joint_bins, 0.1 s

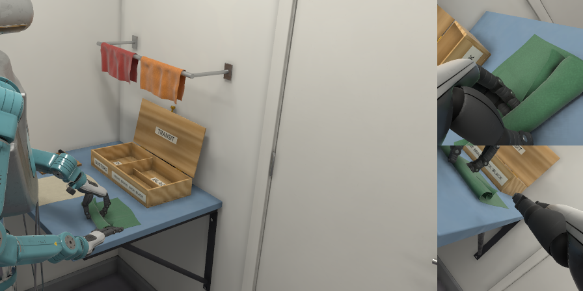R joints -21 37 -30 103 -23 -3 42, 297 -174 801, 34 22 -92, 77 50 40, 30, tips 55 104 74, 26 143 97, 4 154 102. L joints 6 14 -52 102 -20 -72 59, 353 60 818, 0 0 -100, -100 -4 0, 33, tips 15 -19 125, 21 -66 126, 4 -67 126. Torso joints 425. Base. Camera -52 -1382 1675, 49 80 -36, 87 -49 9

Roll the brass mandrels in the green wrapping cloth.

128 128 128 128 128 128 128 79 128 128 128 128 128 128 128 128 128 125 125 128 129 122 124 133 48 128 128 128 128 128 128 128 128 128 128 128 128 128
